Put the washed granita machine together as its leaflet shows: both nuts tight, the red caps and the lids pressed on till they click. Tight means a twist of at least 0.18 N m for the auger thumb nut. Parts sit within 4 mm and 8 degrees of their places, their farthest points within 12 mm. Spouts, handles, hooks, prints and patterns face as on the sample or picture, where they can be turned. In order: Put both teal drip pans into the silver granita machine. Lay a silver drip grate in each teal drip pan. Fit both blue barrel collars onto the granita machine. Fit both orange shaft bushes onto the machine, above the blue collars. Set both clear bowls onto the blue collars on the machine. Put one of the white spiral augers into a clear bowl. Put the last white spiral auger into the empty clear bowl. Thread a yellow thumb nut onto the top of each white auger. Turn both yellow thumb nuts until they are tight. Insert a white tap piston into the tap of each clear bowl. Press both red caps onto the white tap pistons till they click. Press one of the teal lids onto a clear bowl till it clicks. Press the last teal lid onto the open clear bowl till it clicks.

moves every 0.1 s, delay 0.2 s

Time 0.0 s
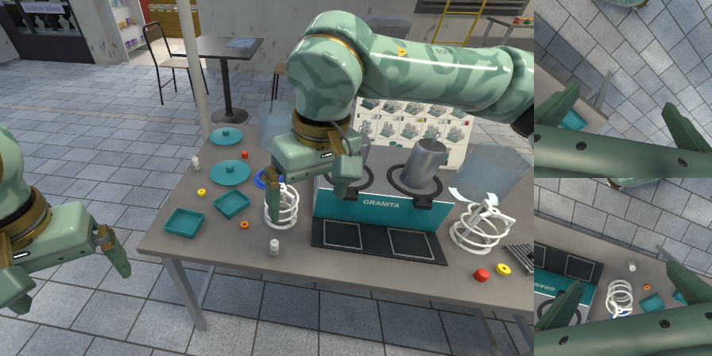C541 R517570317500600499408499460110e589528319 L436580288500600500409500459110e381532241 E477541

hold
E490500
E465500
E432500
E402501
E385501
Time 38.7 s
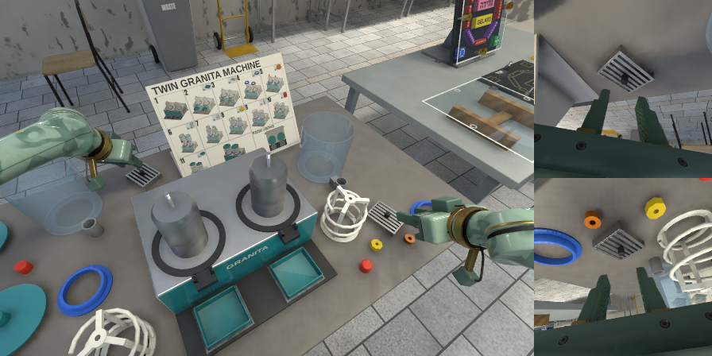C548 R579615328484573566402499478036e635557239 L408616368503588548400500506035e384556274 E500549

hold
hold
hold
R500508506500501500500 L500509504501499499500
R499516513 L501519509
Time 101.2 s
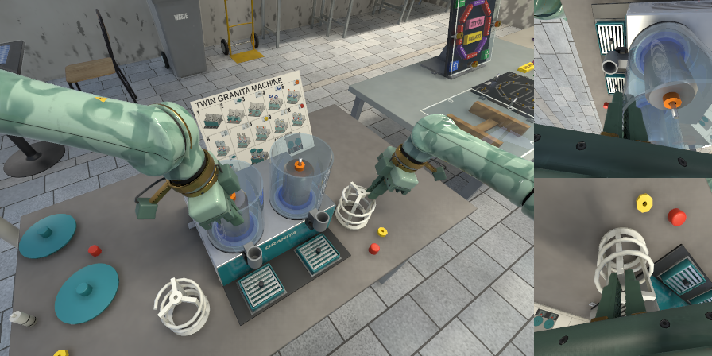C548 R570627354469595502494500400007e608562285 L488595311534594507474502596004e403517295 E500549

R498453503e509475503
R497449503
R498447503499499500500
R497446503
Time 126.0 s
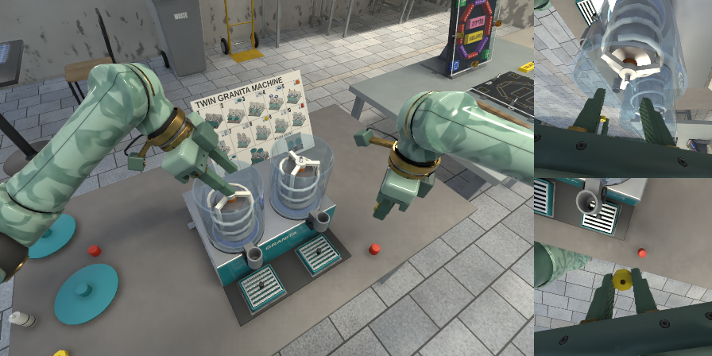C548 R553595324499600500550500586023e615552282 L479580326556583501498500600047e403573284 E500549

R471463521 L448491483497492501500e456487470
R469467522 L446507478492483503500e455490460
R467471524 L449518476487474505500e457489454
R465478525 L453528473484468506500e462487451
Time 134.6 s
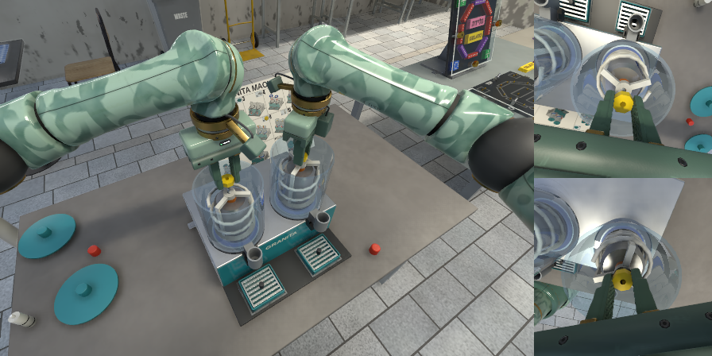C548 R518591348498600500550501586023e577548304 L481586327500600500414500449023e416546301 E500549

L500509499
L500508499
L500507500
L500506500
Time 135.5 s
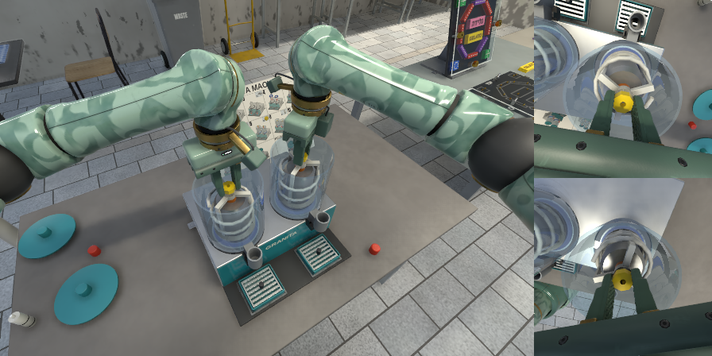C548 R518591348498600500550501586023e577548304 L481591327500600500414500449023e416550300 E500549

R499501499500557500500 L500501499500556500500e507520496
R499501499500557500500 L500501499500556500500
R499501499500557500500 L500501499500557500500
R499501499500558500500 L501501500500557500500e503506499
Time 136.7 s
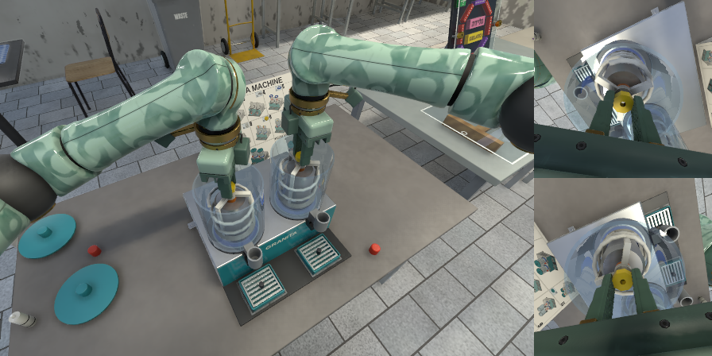C548 R518592348500600499515499401023e577531305 L481592327499600501531500595024e419559299 E500549

R499501499500557500500 L500502499500556500500e500501500
R499501499500557500500 L500502499500556500500e500502499
R499501499500557500500 L500502499500557500500e500501500
R499501499500553500500 L500502499500553500500
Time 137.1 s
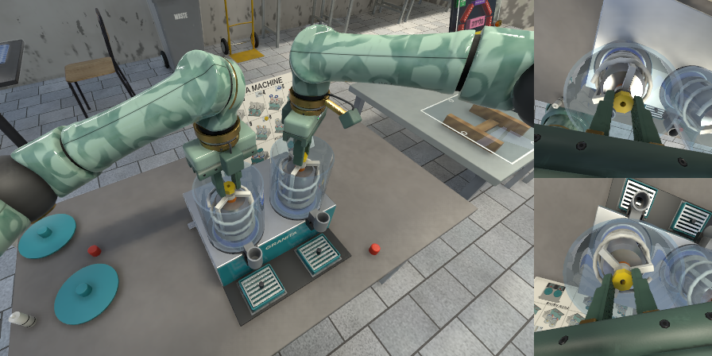C548 R518592348499600499428499431023e575524305 L481592327500600501595500531024e419559299 E500549

R499501499500533500500 L500502499500534500500
R499501499500512500500
hold
hold
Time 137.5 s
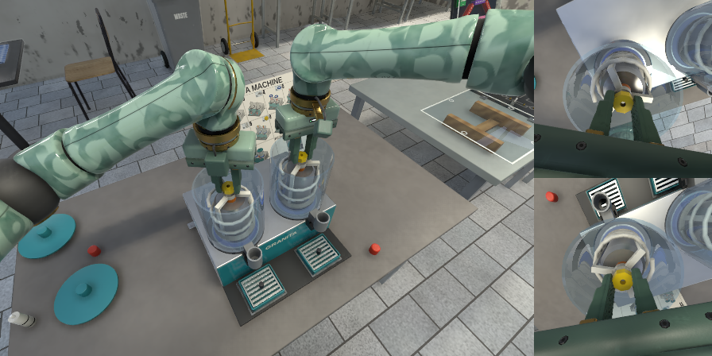C548 R518591348499600499406499465023e574520304 L481592327500600501600500492024e419560298 E500549

R499500499500500500515 L500501499500500500515
R499500499500496500500 L500500499499497500500
R499499499500477500500 L500500499500479500500
R500499499500458500500 L500499499500459500500
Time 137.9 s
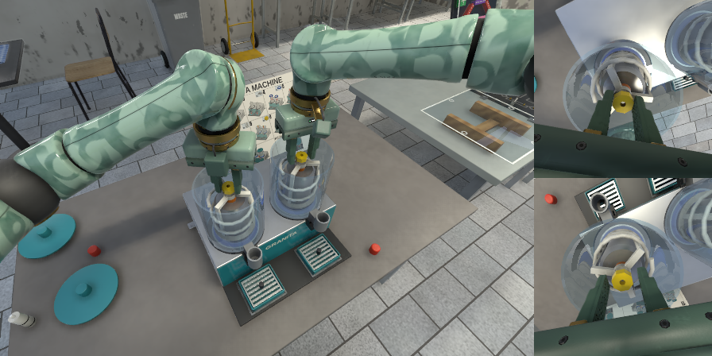C548 R518591348499600499407499464038e575521304 L482592326500600500600500493039e419560298 E500549

R500499500500449500500 L500499499500449500500
R500500500500448500500e502512501 L501499500500447500500
R501500500500448500500 L500499500500448500500
R501499499500447500500 L500499499500448500500
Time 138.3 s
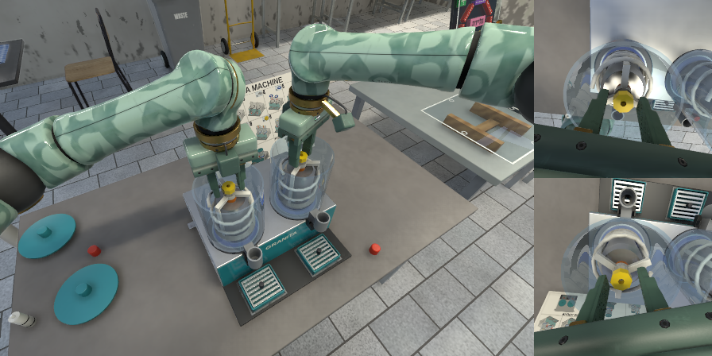C548 R518591348499600499451499413038e576526305 L482592326500600500581500558039e417552300 E500549

R500500499500448500500 L500500499500448500500e497486502
R499500499500448500500 L500500500500447500500
R500500500501448500500 L500499500500447500500
R500499499501448500500 L500499500500448500500
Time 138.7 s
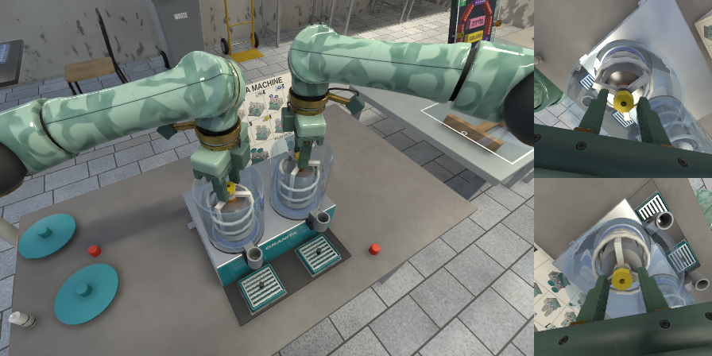C548 R518592348500600499528499404038e577532305 L482592326500600500516500599039e415546301 E500549

R500500499500448500500 L500499499499448500500
R500500500500447500500 L500499499499448500500e500487501
R500500500500448500500 L500500500500448500500
R500500499500448500500 L500500500500448500500
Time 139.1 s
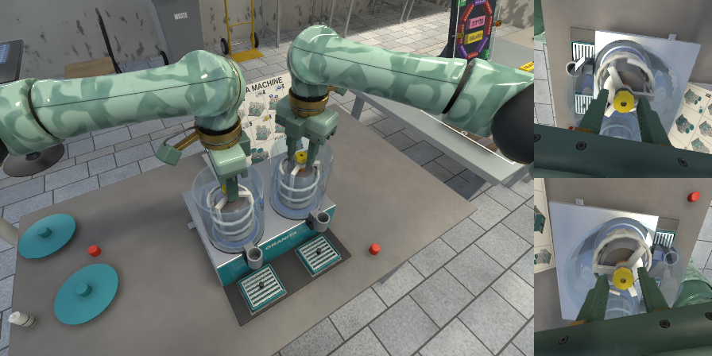C548 R518592348500600500592500460038e577538305 L482592326500600500434500575039e415538301 E500549

R500500499500447500500 L500499499500448500500
R500499499500447500500 L500499499500447500500
R500499500500448500500 L500499500500448500500
R500500500500448500500 L500499500500448500500e502488500
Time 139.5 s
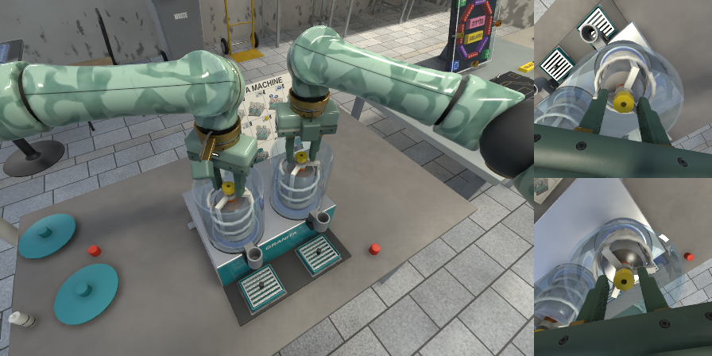C548 R518591348499600500593501537038e577543304 L482592326500600500400500506039e415531301 E500549

R500500499501448500500 L500500499500448500500
R500500499501451500500 L500500499500451500500
R500500499500469500500 L500499499500469500500
R500499500500489500482 L500499499500489500482
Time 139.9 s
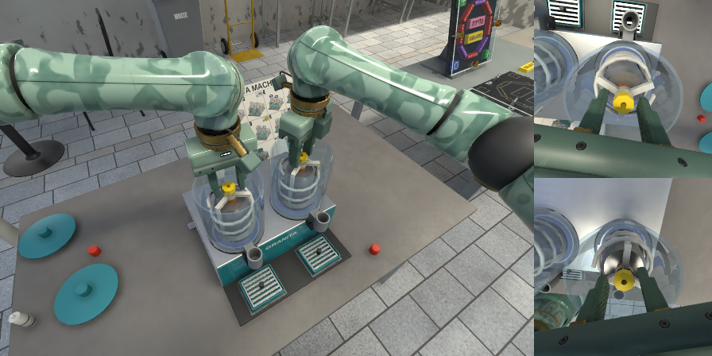C548 R518592348499600501550500587038e576549303 L482592327500600500417500444039e416525301 E500549

R500499500
R500499499500500500500
hold
R500500499500504500500 L500499499500504500500
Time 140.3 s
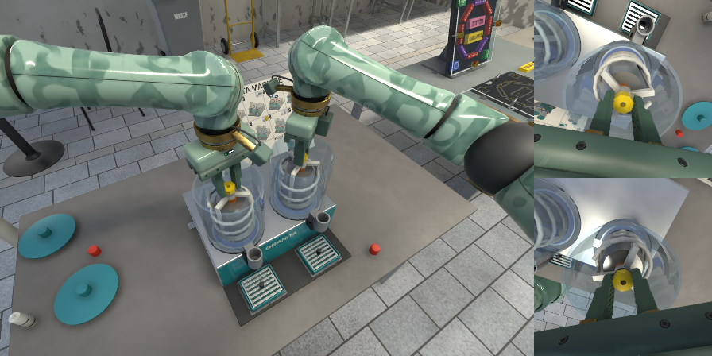C548 R518592348498600500541500591024e576549303 L482592326500600500424500436024e416524301 E500549

R500500499500522500500 L500499499500522500500
R500500499500542500500 L500499500500541500500
R500500499500551500500 L500499500500550500500
R499500498500552501500 L501499500500552500500
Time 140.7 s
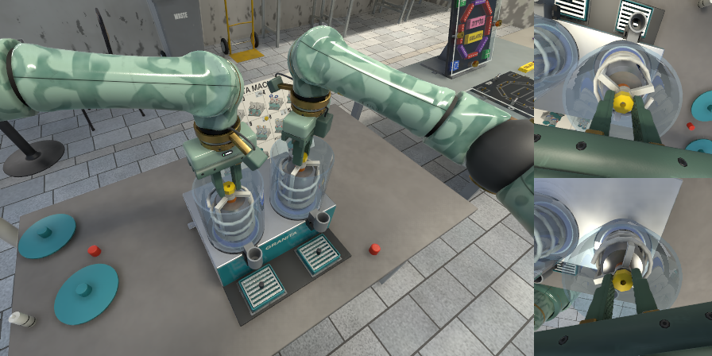C548 R518592348499600501568500573024e577547304 L482592326500600500407500463024e415527301 E500549

R499500498500552501500 L501499500500552499500
R499500498500552500500e501484502 L501500500500552499500
R499500498500552500500 L501500500500552499500
R499500498500553501500 L501500500500553499500e499520499
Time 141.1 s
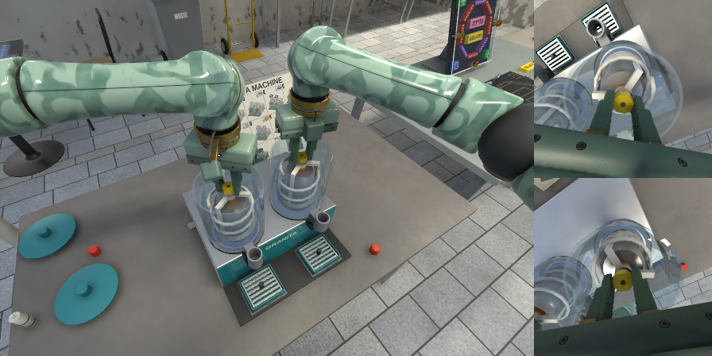C548 R518592348500600500600500505024e577541304 L481592326499600500408500539024e414533301 E500549

R499500498500553501500 L501499500500553499500
R498500498500553500500 L501499499500553499500
R498500498500552500500 L501500499500552499500
R498500498500552501500 L501500499500552499500e503518499
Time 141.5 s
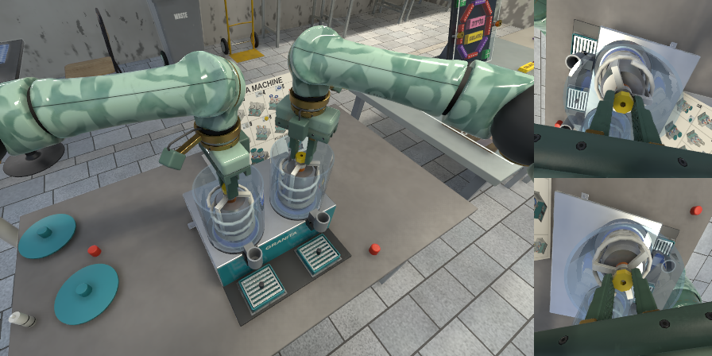C548 R518592348500600500574500432024e577536305 L481592327499600500462500593024e414540301 E500549

R498500499500552501500 L501500499500552499500
R498500499500552500500 L501500499499553499500
R498500499500552500500 L501500499499553500500e504518498
R498500499500552501500e498483499 L501500499499553500500
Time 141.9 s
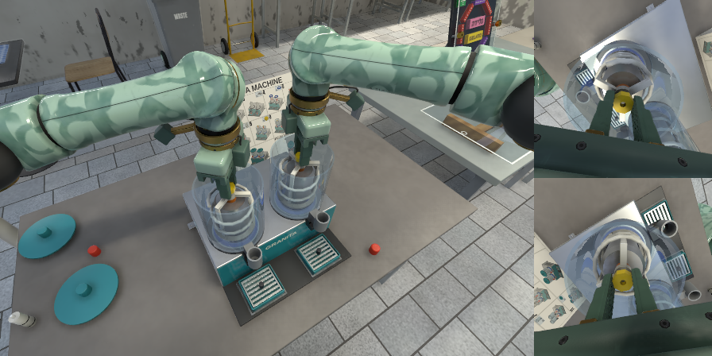C548 R518592348500600499504499400024e577530305 L481592327499600500539500592024e415547301 E500549

R498500499500552501500 L501500499499552500500
R498500499500553500500 L501500499499552500500
R498500499500553500500 L501500499499553500500e506518497
R498500500500549500500 L500500499499549500500
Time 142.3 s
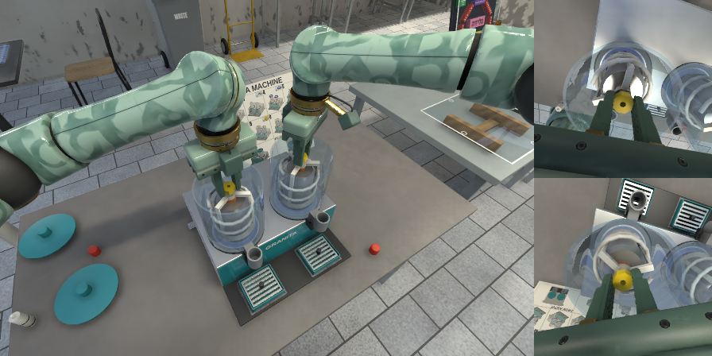C548 R518592348499600499432499426024e575524305 L481592327499600501593500538024e417554299 E500549

R499500500500530500500 L500500499499531500500
R499500500500511500500
hold
hold
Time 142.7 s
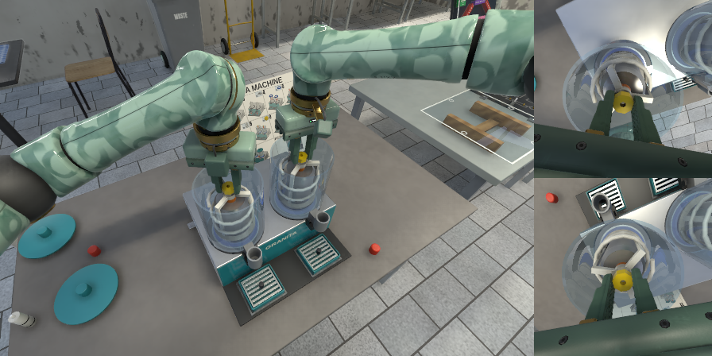C548 R518592348499600499406499465024e574521304 L481592327500600501600500491024e419559299 E500549

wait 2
R499500500500499500514 L500500499499500500515
R499500500500496500500 L500500499499497500500
R499499499500478500500 L500499499500478500500
R500499499500458500500 L500499499500458500500e496488502
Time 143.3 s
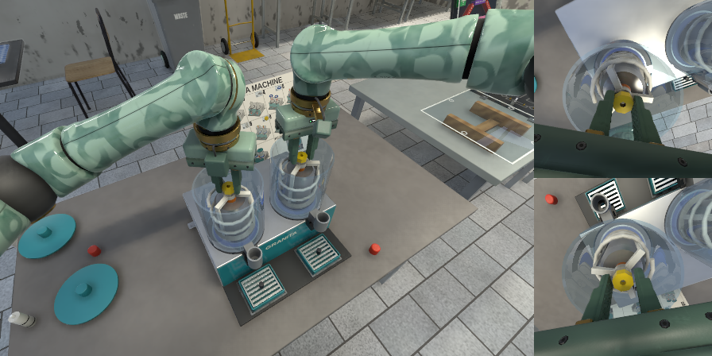C548 R518592348499600499406499465038e574521304 L482592327500600500600500492039e419559299 E500549

R500499499500449501500 L500499499500449500500
R500500500500447501500 L500500500500448500500
R500500500501448500500 L500499500500448500500
R500500499501448500500 L500499500500448500500e497485503
